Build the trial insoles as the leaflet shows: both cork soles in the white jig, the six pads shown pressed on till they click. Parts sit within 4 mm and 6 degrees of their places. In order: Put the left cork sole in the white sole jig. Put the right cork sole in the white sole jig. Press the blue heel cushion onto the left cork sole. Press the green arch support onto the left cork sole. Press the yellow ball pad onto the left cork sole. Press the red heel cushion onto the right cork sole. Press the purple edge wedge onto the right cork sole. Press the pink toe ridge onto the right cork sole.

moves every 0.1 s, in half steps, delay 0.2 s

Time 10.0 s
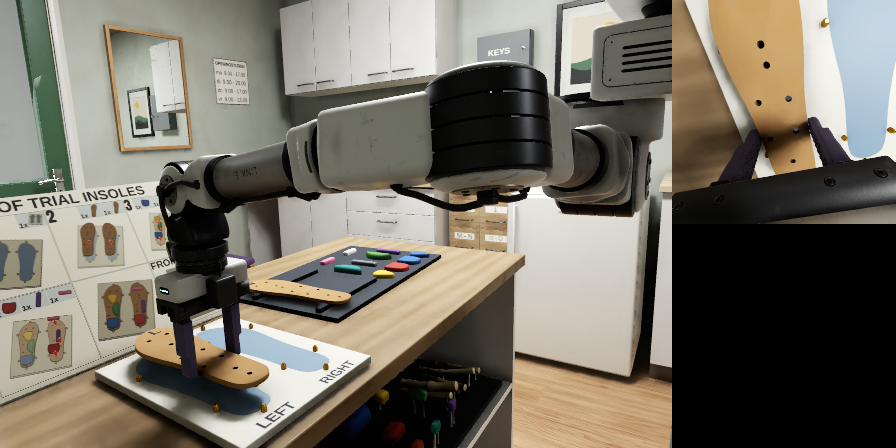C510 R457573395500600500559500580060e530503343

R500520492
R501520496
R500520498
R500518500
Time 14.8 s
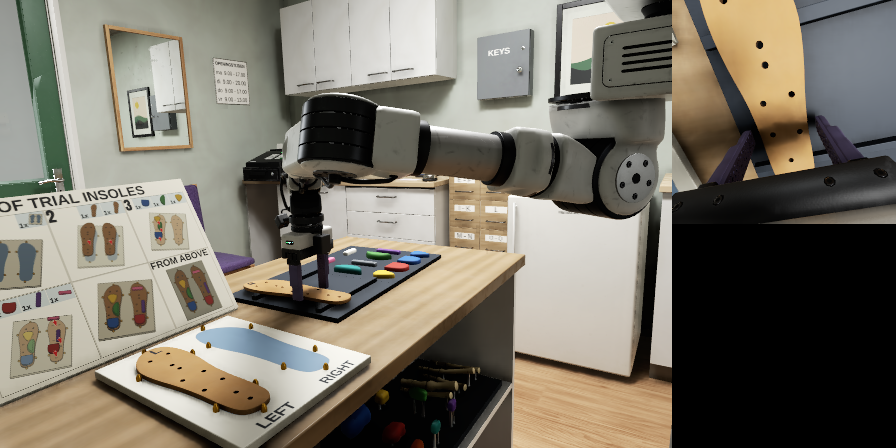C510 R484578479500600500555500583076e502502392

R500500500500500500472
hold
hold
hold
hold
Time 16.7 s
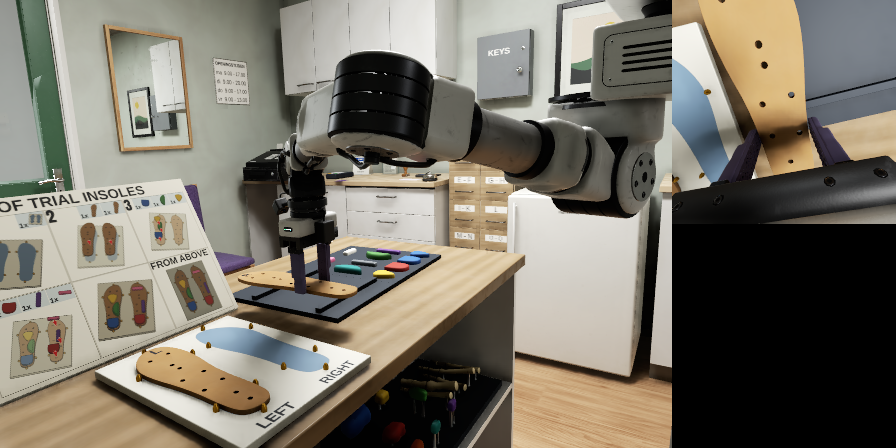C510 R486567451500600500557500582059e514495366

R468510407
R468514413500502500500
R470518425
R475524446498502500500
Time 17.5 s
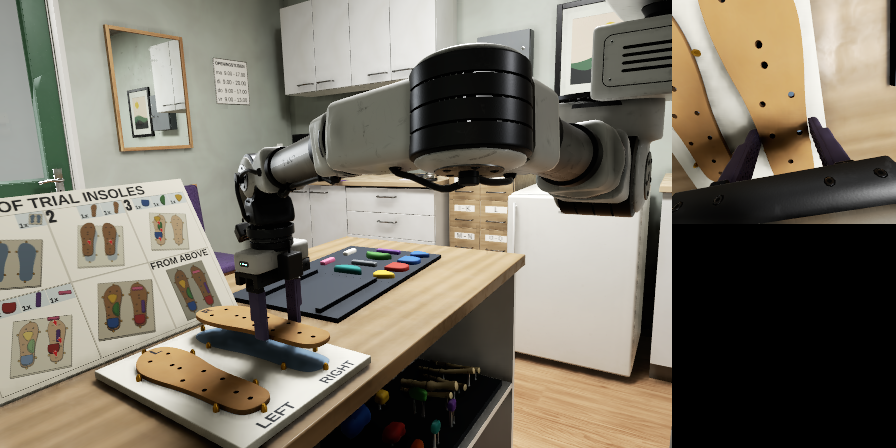C510 R475572418500600500560500580059e528499346

hold
R500512502
R500524502
R500526502
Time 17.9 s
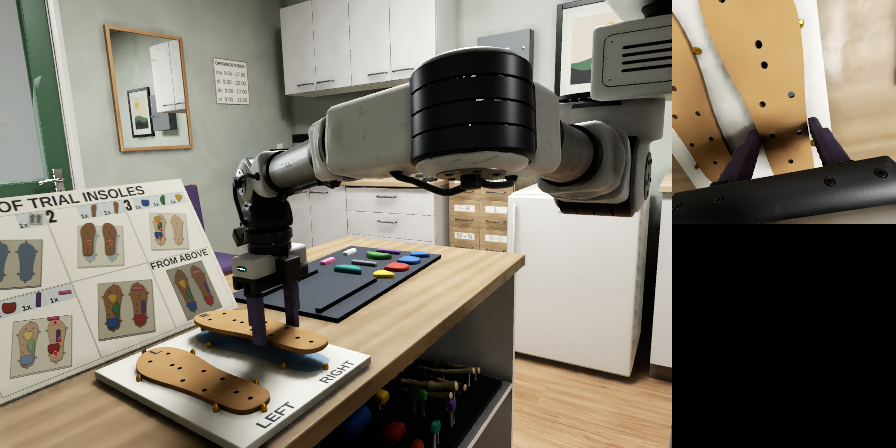C510 R475573417500600500560500580059e528500346

R500522500
R500516500500500502500
R500512500
R500508500
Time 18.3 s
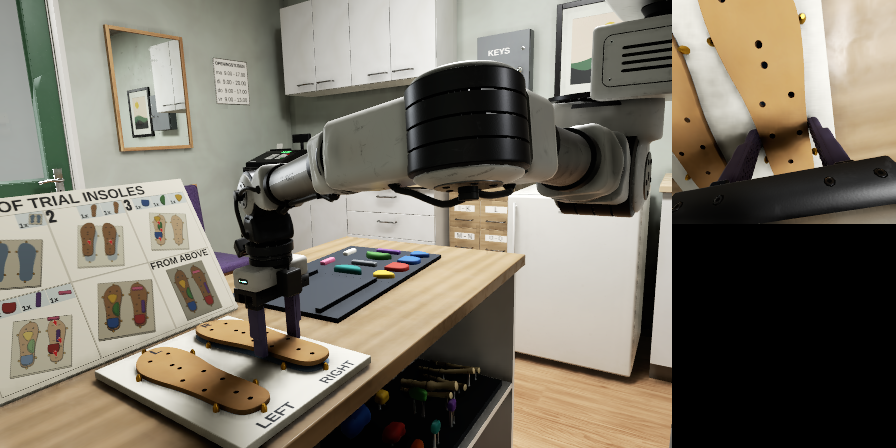C510 R475578417500600500560500580059e527502346

hold
hold
R500502500500500500511
hold
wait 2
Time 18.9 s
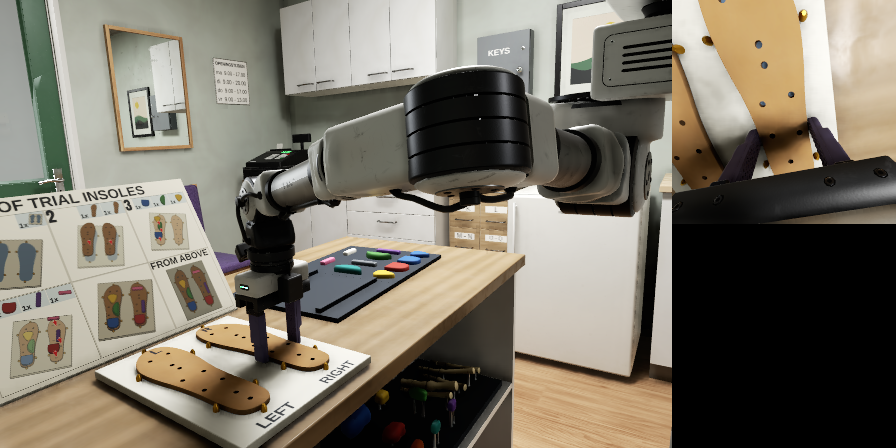C510 R475580417499600500560500580059e527503346

hold
hold
R500490500
R500472502
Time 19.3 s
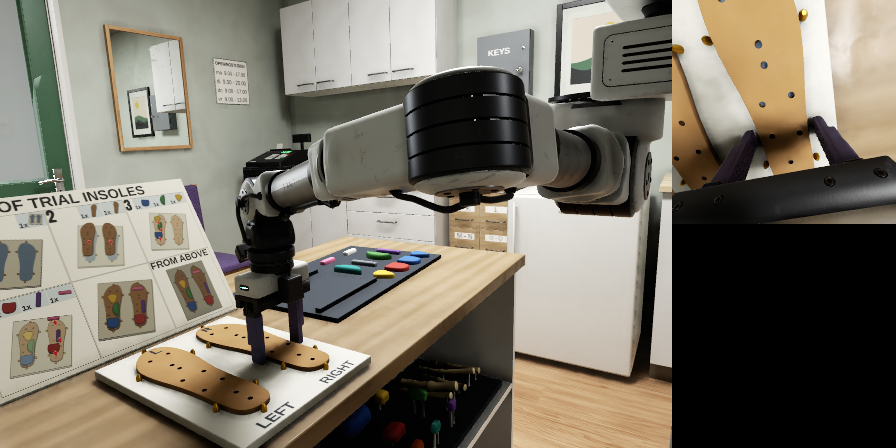C510 R475580417499600500560500580070e527503346

R510462518
R525462546
R539470571
R546478586500498498500e466488541
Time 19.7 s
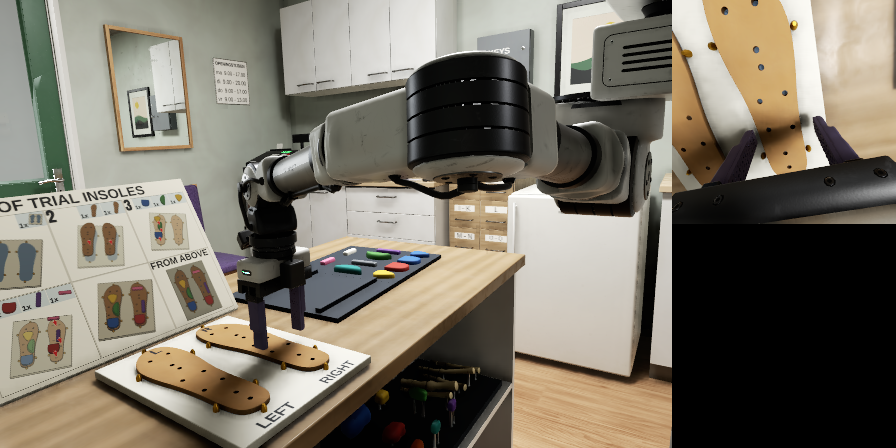C510 R477574420499600500560500580070e527500346

R550486593500498498488e460492548
R550488595e458492557
R551490597500498500500
R553494597
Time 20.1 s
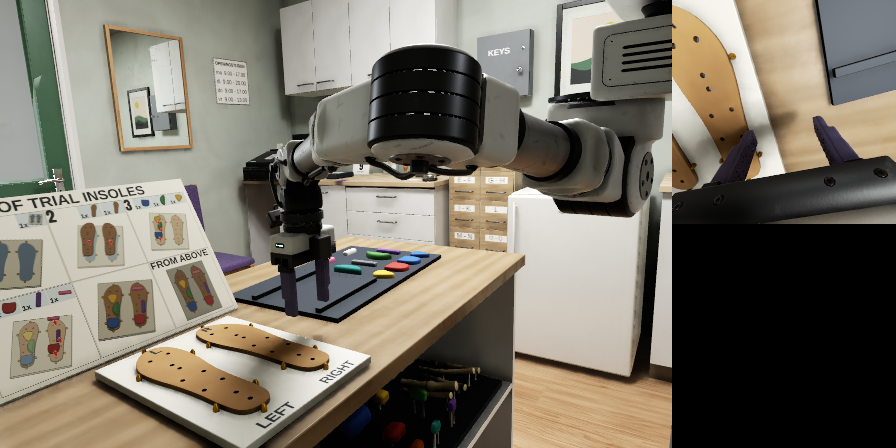C510 R487570439500600500559500581069e521497355

R552494595
R552494595
R552496595500498500500
R550498595
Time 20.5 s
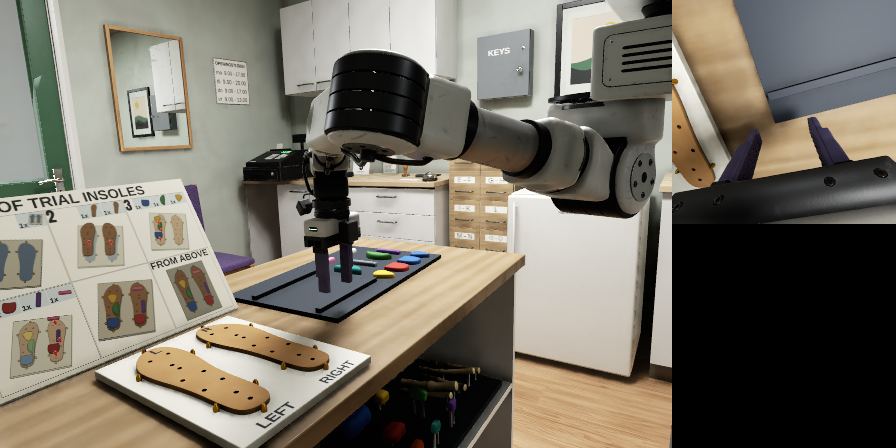C510 R499568460500600499558501581058e512495370

R550500595
R550500595
R552500595502498500500
R553500597
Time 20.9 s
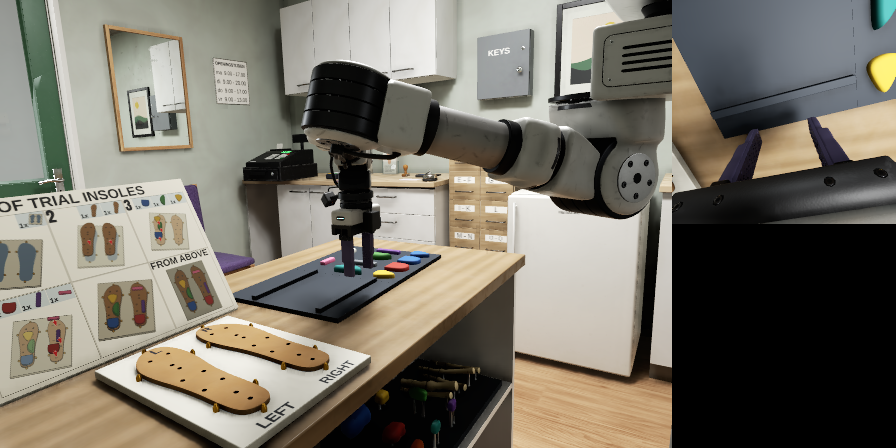C510 R510568481500600499558501582058e505493390

R551500597
R550502595500500500500
R552504595500498500500
R552506595
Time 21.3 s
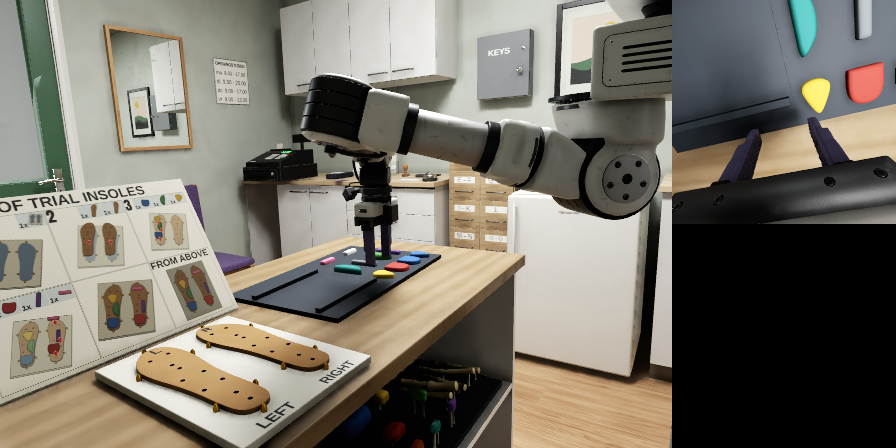C510 R522568502500600500557500582058e503494413

R550508595
R550508595
R548510592
R546514584502498502500
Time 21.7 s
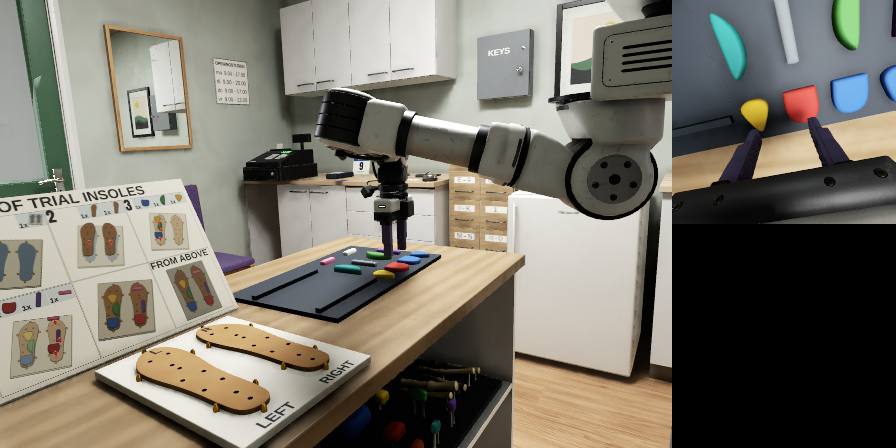C510 R534569523500600499556500583058e506496436

R536518568
R525520548
R514514527
R505506511
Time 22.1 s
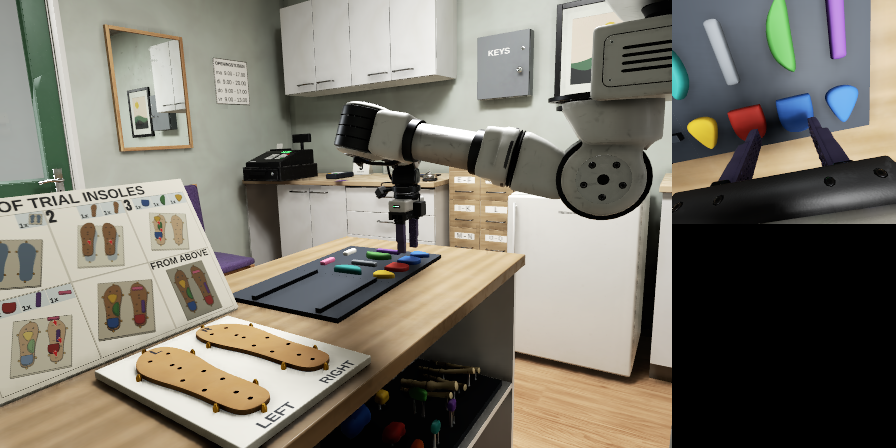C510 R543573540500600500555500583058e513499454

R500502502
hold
hold
R498512502
R499524504
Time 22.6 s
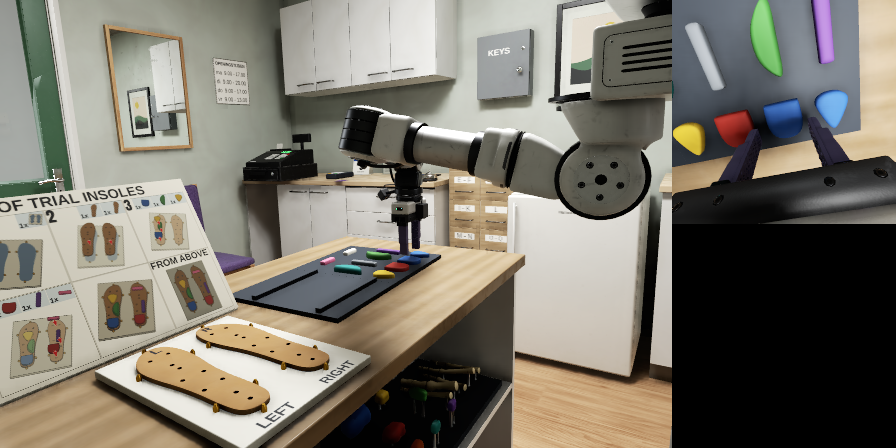C510 R544574542500600500555500583058e515501458

R498528502
R500524502
R502518500
R500512500
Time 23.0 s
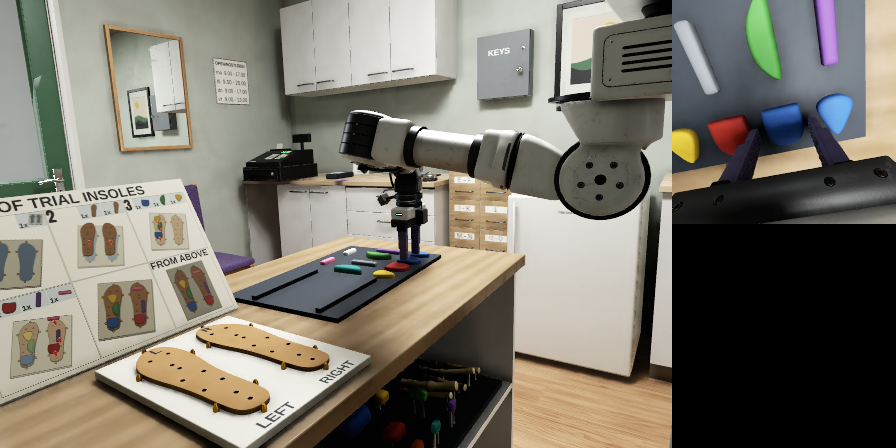C510 R544578543500600500555500583058e515503459

hold
hold
R500500500500500500477
hold
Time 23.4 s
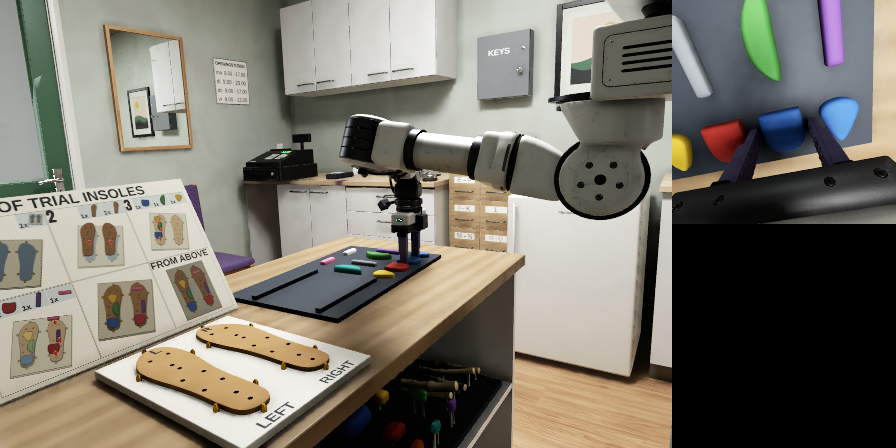C510 R544581543500600500555500583058e515505459

hold
hold
hold
hold
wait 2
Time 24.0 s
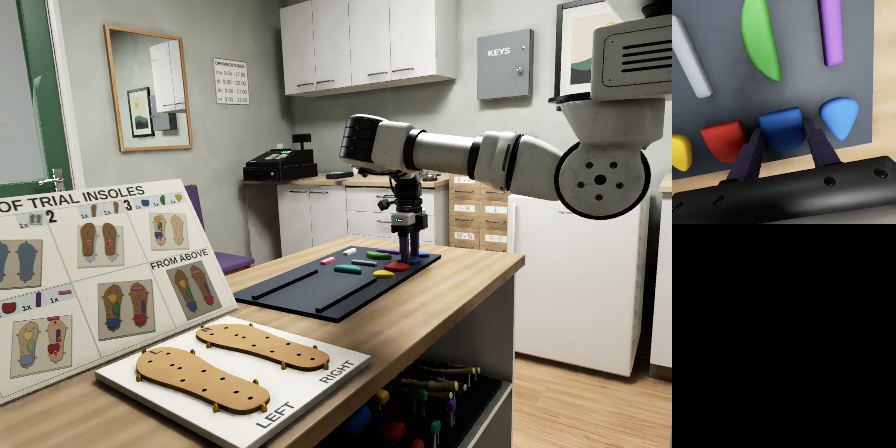C510 R544581543500600500555500583047e515505459

R500482500
R497462495
R487456468e484478467
R474460442e470480439
R461468421500502498500e466474422
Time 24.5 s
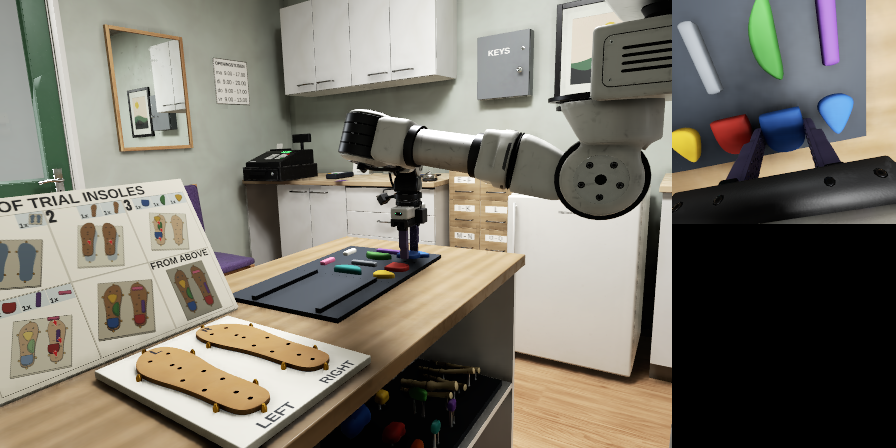C510 R543576541500600500555500583047e515502458

R457476409e465478408
R455482404
R457486403
R455488404
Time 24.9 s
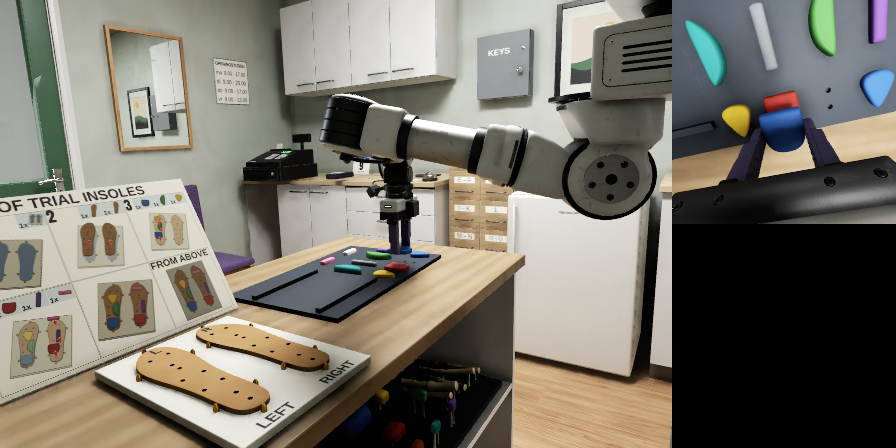C510 R535569524500600501556499583047e507497441

R455490402498502500500
R455492402
R455492404
R455494404
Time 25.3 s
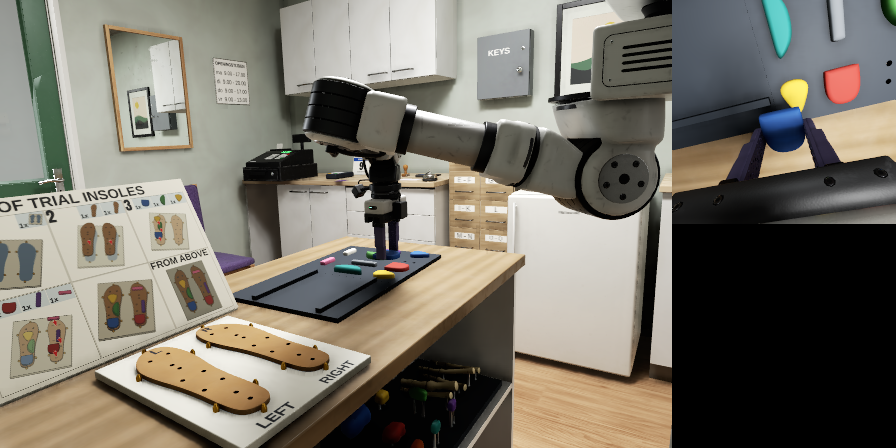C510 R525567502500600500557500582047e503494419

R453496402
R453496404500502498500
R455496404
R455496404
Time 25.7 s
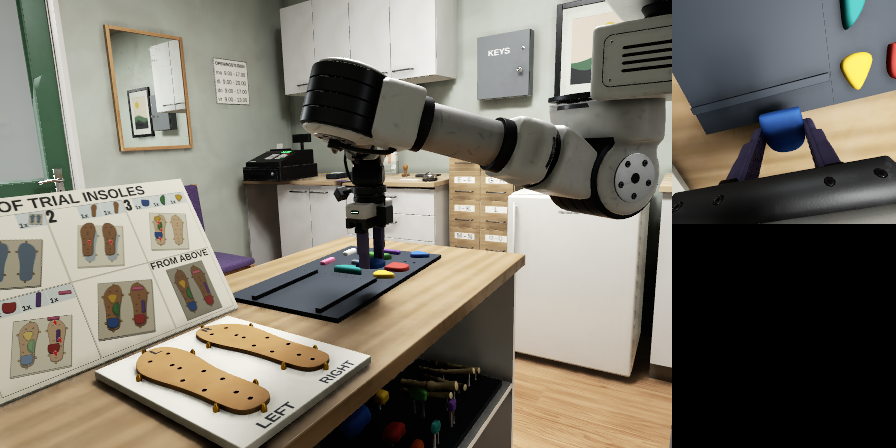C510 R514566481500600500557500582047e504492395

R455498404e536508406
R455498404e539512411
R453500404
R455500404500502500500
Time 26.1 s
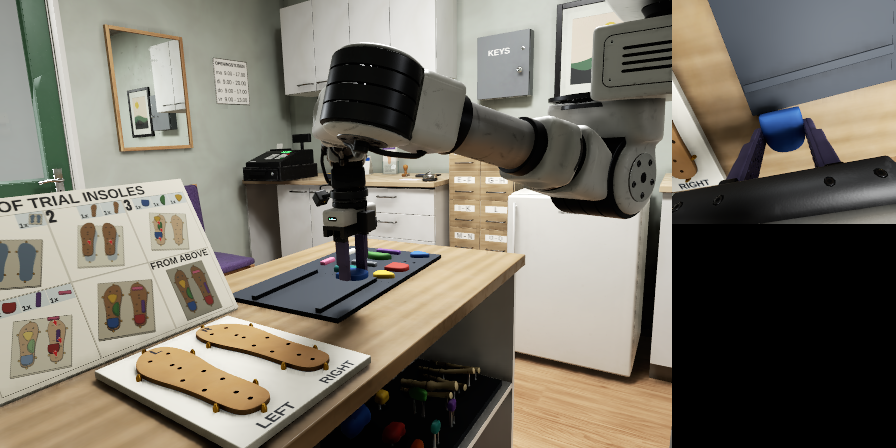C510 R505565460501600500558499582047e511493373

R455500402
R455502402
R453502404
R453502404498502500500
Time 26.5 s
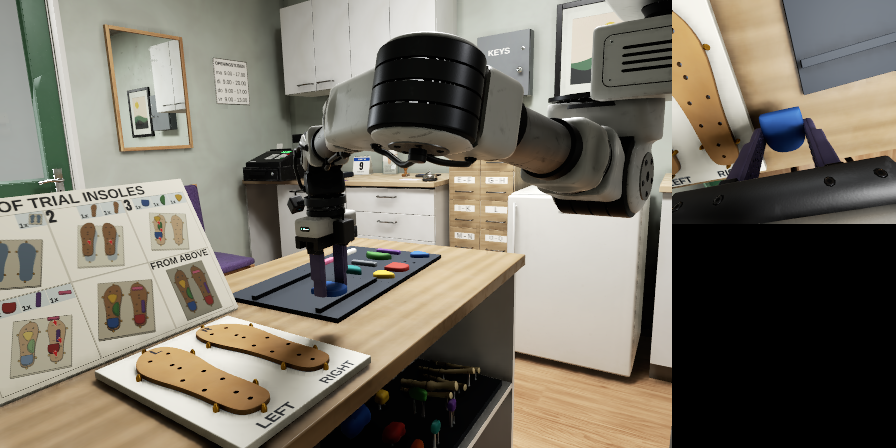C510 R494565438501600501558499581047e521495355

R455504404
R455506404
R453506402
R453506402
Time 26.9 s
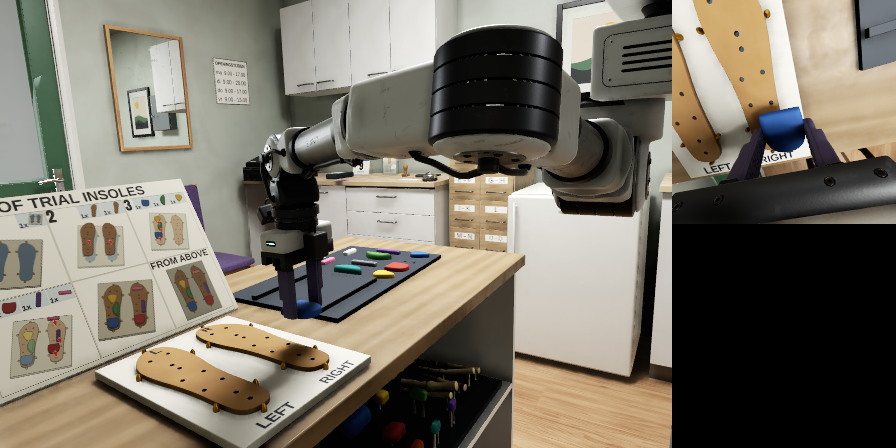C510 R484566417501600500559500581047e532497343

R456508405500502502500
R460512413
R464514422
R472516441
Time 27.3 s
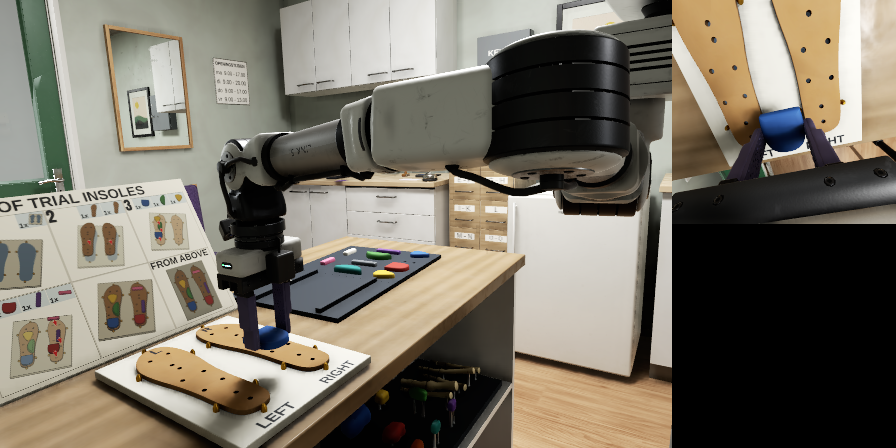C510 R474567396500600500560500580047e540500336

R480518459
R492512481
R497504495
hold
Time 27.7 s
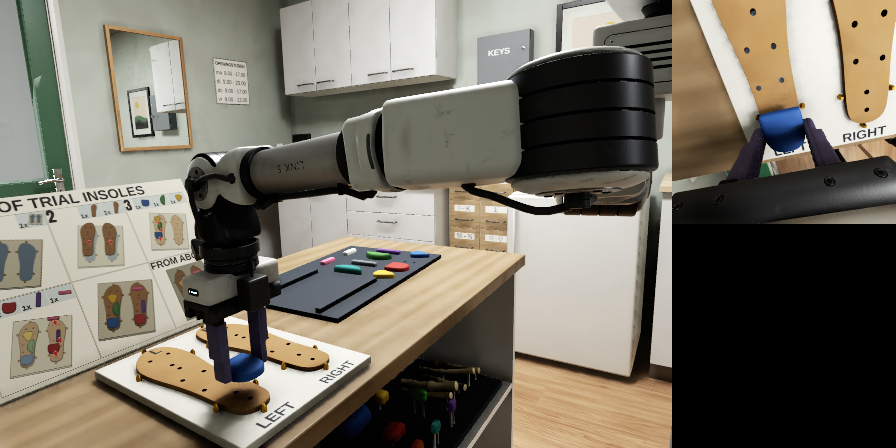C510 R469571384500600500560500580047e542503334

hold
R502514502
R502528500498500500500
R502528500
R500520500
